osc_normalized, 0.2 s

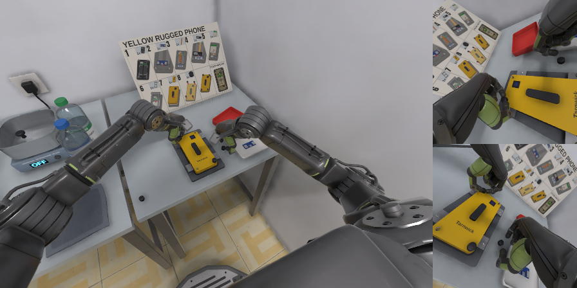R 481 -230 26, 1 -1 -100, 100 10 1, 15, tips 17 26 106, 17 68 107, 6 43 74, -10 40 66, -22 39 59. L 578 -92 24, -1 0 -100, -77 64 0, 3, tips 18 -34 107, 18 -59 108, 6 -45 63, -10 -43 56, -22 -42 51. Base. Head -23 49. Camera 95 -33 537, 60 -26 -76, -39 -92 0

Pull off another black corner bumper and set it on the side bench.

[0.000, 0.000, 0.000, 0.000, 0.000, 0.000, 0.68, 0.000, 0.000, 0.000, 0.000, 0.000, 0.000, 0.000, 0.000, 0.000, 0.000, 0.000, 0.000, 0.000, 0.000, 0.000, 0.001, -0.001, 0.021, 0.000, 0.000, 0.000, 1.00, 0.000, 0.000, 0.000, 0.000, 0.000, 0.000, 0.000, 0.000, 0.000, 0.000, 0.000, 0.000, 0.000, 0.000, 0.000, 0.000, 0.000, 0.000, 0.000, 0.000]
